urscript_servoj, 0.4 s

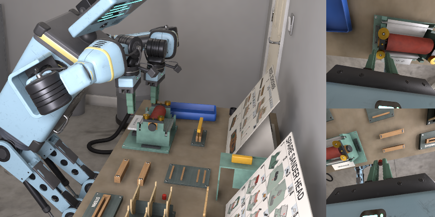R joints 155 65 -93 128 113 -100 64, 386 -282 208, 7 0 -100, 0 -100 0, 12. L joints 133 19 -85 112 -78 94 -92, 406 23 131, 0 0 -100, -10 -99 0, 24. Torso joints 318. Base. Camera 692 -1559 752, -14 91 -38, 98 17 4
servoj([2.7010, 1.1374, -1.6228, 2.2293, 1.9740, -1.7491, 1.1195]) # right
rq_move(228) # right
servoj([2.3146, 0.3242, -1.4760, 1.9483, -1.3620, 1.6474, -1.6052]) # left
rq_move(200) # left
set_torso([0.318])
set_base([0.000, 0.000, 0.0000])

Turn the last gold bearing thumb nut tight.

servoj([2.6945, 1.1394, -1.6272, 2.2338, 1.9680, -1.7434, 1.1199]) # right
rq_move(255) # right
servoj([2.2588, 0.3196, -1.4290, 1.9543, -1.3978, 1.6917, -2.5581]) # left
rq_move(223) # left
set_torso([0.321])
